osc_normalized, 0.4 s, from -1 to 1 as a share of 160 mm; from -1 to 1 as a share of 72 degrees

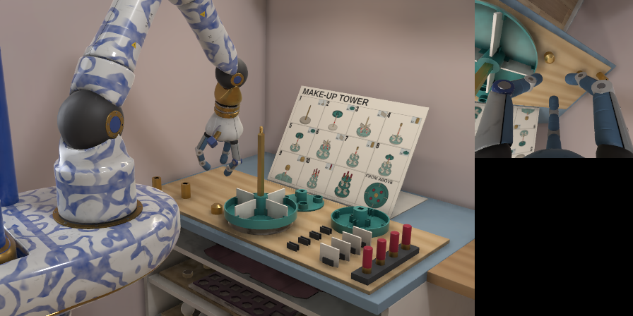R 475 198 144, 5 28 -96, -10 96 28, 43, tips 0 -30 147, 25 15 146, -26 15 146. Camera -367 -973 626, 58 76 -31, 79 -61 0

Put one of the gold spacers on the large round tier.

[-0.009, 0.553, -0.116, 0.167, 0.050, 0.008, 0.39, 0.000, 0.000, 0.000, 0.000, 0.000, 0.000, 0.000, 0.000, 0.000]
